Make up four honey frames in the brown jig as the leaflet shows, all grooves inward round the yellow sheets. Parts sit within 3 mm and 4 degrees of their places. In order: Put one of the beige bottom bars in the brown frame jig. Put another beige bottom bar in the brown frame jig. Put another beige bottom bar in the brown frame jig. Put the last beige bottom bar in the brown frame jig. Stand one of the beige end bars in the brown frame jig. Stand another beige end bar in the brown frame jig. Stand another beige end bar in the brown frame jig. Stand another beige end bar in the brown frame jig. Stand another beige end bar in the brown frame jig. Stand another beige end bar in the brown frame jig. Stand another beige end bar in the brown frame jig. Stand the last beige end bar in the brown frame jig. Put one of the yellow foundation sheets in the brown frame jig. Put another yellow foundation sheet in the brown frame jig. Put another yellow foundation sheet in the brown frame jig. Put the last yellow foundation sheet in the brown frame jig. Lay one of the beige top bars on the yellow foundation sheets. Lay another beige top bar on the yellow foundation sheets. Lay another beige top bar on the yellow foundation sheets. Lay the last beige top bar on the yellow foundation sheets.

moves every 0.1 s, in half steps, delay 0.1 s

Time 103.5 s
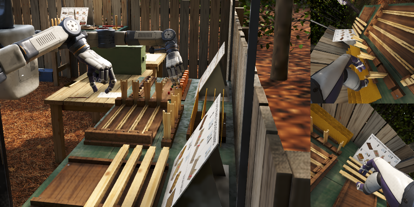C517 R453588565500600500598500481028t515525624i524568626m506568625r490540566l479539559e382558503 L527614685534594493519501598030t515476624i523431625m507431626r490460566l479461560e440568726

hold
hold
hold
L502508499t500495500i500505500m500506500e498494501
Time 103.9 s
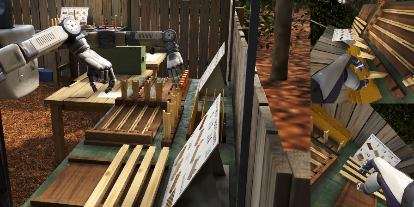C517 R453588565500600500598500481028t515525624i524568626m506568625r490540566l479539559e382558503 L527614685534594494519500598030t515476624i523431625m507431626r490460566l479461560e440568726

Re499502498 L503518501500498500500e498502501
L501532502t500495500i500505500m500506500e498512501
L500538500498498501500t500495500i500505500m500506500
L500538500t500496500i500505500m500506500
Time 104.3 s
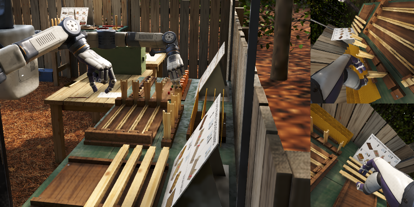C517 R453588565500600500598500481028t515525624i524568626m506568625r490540566l479539559e382558503 L527618685534594494518500598019t515470624i523436625m507437626r490460566l479461560e440570726

L502526499t500495500i500505500m500506500
L500514500t500495500i500505500m500506500
Lt500495500i500505500m500506500
Lt500500499i500506500m500501499
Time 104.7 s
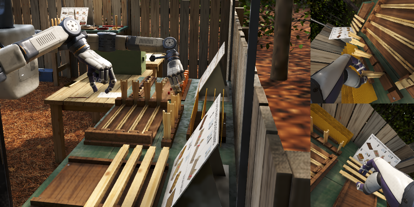C517 R453588565500600500598500481028t515525624i524568626m506568625r490540566l479539559e382558503 L527623685534594493518500598008t515466625i524442626m507444626r490460566l479461560e440572725

L500500500i500506500
Lt501493498i500502499m499504498
Lt501484496i499504498m499508497r500500498l500500498
Lt502476492i498507496m499511495r500500497l501500497
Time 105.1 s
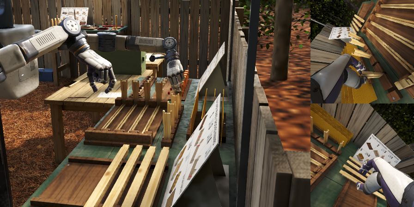C517 R453588565500600500598500481028t515525624i524568626m506568625r490540566l479539559e382558503 L527623685534594493518500598006t515466624i524445626m506445625r490460566l479461560e440572725

Lt502476491i497510495m499512494
Li497511495m499513494r500500497l501499497
Lt502478492l501501497
hold
